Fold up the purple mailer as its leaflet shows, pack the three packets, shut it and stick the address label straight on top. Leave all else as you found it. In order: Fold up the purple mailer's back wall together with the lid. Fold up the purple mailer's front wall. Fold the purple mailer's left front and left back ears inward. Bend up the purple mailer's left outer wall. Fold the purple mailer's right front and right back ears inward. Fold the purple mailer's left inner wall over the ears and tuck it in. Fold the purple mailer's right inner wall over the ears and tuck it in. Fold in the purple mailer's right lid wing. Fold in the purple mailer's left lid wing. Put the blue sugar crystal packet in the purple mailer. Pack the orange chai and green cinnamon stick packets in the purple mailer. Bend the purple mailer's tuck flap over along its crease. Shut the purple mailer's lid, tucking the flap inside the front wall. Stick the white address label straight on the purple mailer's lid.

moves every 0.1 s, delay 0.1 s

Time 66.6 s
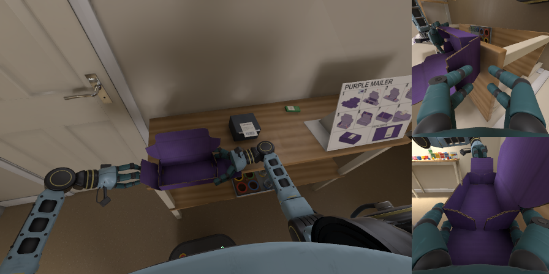C553 R507646324405525482481501598112t519432629i519573626m481562632r481436631e567615260 L436638312574559533440580490026t518521631i519479631m481479631r481521631e401604217 E488553

Rt500511503i500489504m500485503r500515504 L531493504500500499500
Rt500520505i500475508m500470504r500529505 L530495504499500504500
Rt500521505i500472508m500466504r500533504 L528497503498500511500e504503509
Rt500509502i500488504m500476504r500522504 L526498502497500516500
Rt500500501i500506498m500485503r500512502 L521499502497500520500
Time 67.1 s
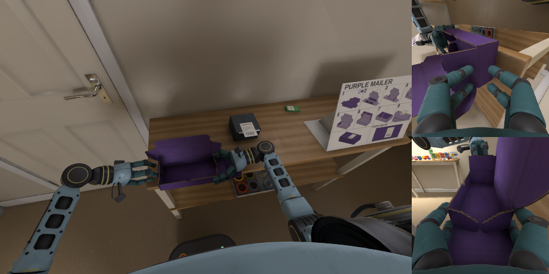C553 R507646324405525481481500598101t519442632i519559631m481559632r481441632e567615260 L448636314571563532437577489023t518521631i519481630m481479631r481521631e404606220 E488553

Rt500496499i500513495m500492502r500505501 L517501501496501523500i500496502
Rt500494498i500516493m500496501r500501500 L513502501495501524500i500493502
Rt500492497i500510496m499500500r500498499 L509503501495501525500i500493503
Rt500493497i500507497m500503499r500497499 L507504501494500525500i500493502
Rt500496499i500501500m500501500r500500501 L506504501494501525500i500495502
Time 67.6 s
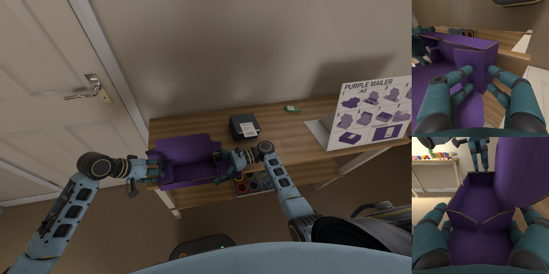C553 R507646324405525482481500598112t519434630i519574625m481561632r481437631e567615260 L453637314548584527416552486025t518521631i519479631m481479631r481521631e403606227 E488553

Rt500503501i500495502m500493502r500507502 L506506501493501524500
Rt500507503i500490505m500487504r500512504 L504506500494501520500
Rt500509503i500487505m500484504r500515504 L502504500i500500501
Rm500486503 Li500501500
Rt499500500i500499500m500492502r500508502
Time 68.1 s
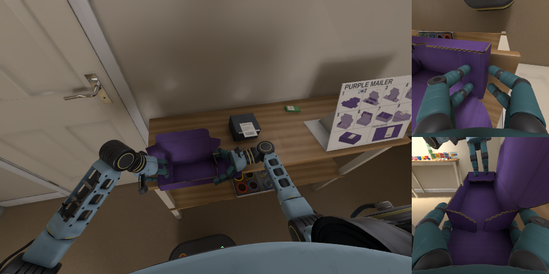C553 R507646324405525482481501598112t519438631i519566629m481560633r481439632e567615259 L454639315523595520405526484029t518521631i519476632m481479631r481521631e405606239 E488553

Rt500496499i500509497m500498501r500502501 L500501499i500502500
Rt500494498i500513495m500501500r500499500
Ri500508497 L500500499
Li500503499
Rt500507503i500492504m500490501r500509501
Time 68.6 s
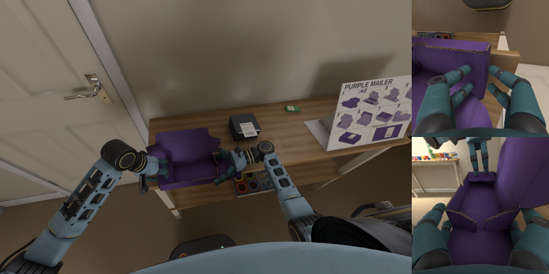C553 R507646324405525482481501598112t519433630i519574626m481562632r481437632e567615260 L454639315522596519405526484028t518521631i519477632m481479631r481521631e405606240 E488553

Li500503499
Rr500509502
Rt500507503i500491504m500485503r500514503 Li500503499
Rt500507502i500489504m500483503r500518504 L499502499500500503500i500504499
Rt500505502i500494502m500487503r500513503 L500504499499501506500
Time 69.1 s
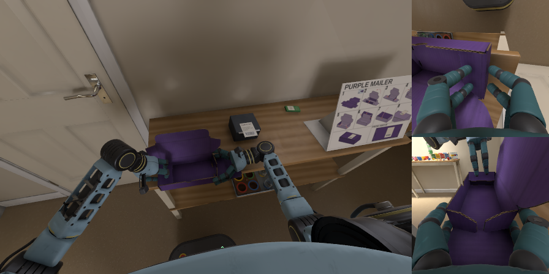C553 R507646324405524481481501598112t519438632i519567630m481560632r481439632e567615260 L454639315523595519405526484027t518521631i519478631m481479631r481521631e405606240 E488553

Rt500502500i500502499m500491502r500508502 L500508499497501508500
Rt500499500i500508497m500493502r500505501 L501513499495501509500
Rt500498500i500508497m500495502r500504501 L502516499495501510500i500503500
Rt500498499i500504498m500496501r500502500 L503518499495501509500
Ri500502499m500497501 L502513499496501507500
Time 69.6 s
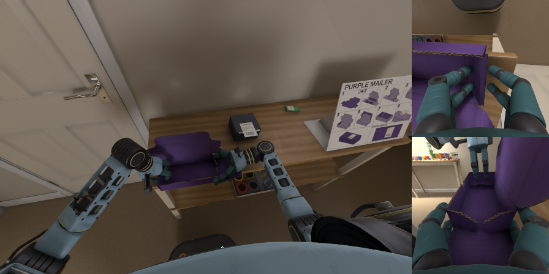C553 R507646324405524481481501598112t519437632i519569629m481561632r481439632e567615260 L455643315512598514402514484025t518521631i519479631m481479631r481521631e407606243 E488553

Rt500502500i500496501m500490502r500508502
Rt500507502i500489504m500483503r500516504
Rt500509503i500486505m500480504r500520504 L499501499
Rt500506502i500492503m500485503r500515503
Rt500501500i500503499m500489502r500510502 Li500501500
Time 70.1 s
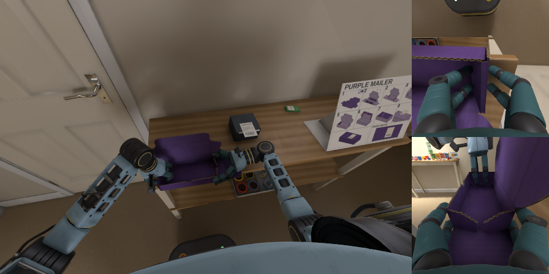C553 R507646324405525481481501598106t519440632i519562631m481560632r481441632e567615260 L455646315507599511402509484025t518521631i519480631m481479631r481521631e409606246 E488553

Rt500499500i500509497m500492502r500506502 Lt500496500m500504500r500495500
Rt500498500i500509496m500494501r500504501 L498500498i500500501
Rt500498500i500504498m500496501r500503501 L497500498t500496500i500499500r500495500
Ri500502499m500497501r500502501 L496500498t500496500m500499500r500495500
Rt500501500i500498501m500493502r500506502 L495500498t500496500r500495500
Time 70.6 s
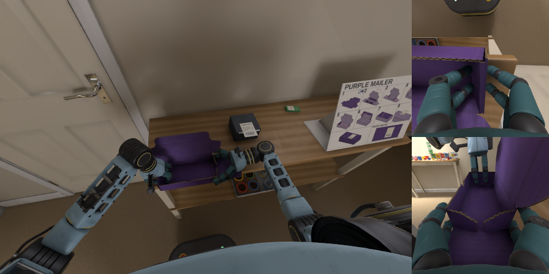C553 R507646324405525481481501598112t519436632i519569628m481561631r481439632e567615260 L454646314507599511402509484022t518517631i519479631m481480631r481517631e409606245 E488553

Rt500506501i500492503m500485503r500514503 L495500498t500496500i500501500r500495500
Rt500513503i500483505m500478503r500522503 L496500498t500496500i500501500r500495500
L497500499t500496500m500501500r500495500
Rt500506502i500496502m500485503r500514503 Lt500496501r500495500
Rt500502501i500505499m500490502r500508502 Lt500496501r500499500
